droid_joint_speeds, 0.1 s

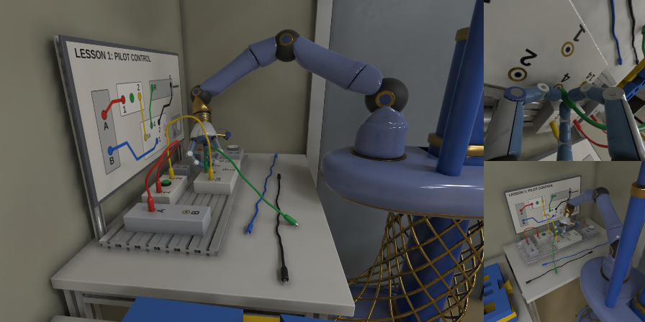R joints 22 58 25 72 8 66 -110, 593 47 78, -16 50 -85, -13 85 51, 13, tips 0 -14 132, 12 8 131, -12 8 132. Torso joints 536. Base. Camera 376 848 378, 12 -94 -32, -99 -12 -1

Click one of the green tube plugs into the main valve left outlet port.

[-0.19, -0.33, -0.20, 0.41, -0.17, -0.52, 0.32, 1.00, 0.000, 0.020, -0.025, 0.020, -0.012, 0.009, -0.020, -0.012, 0.014, 0.000, 0.000, 0.000, 0.00]
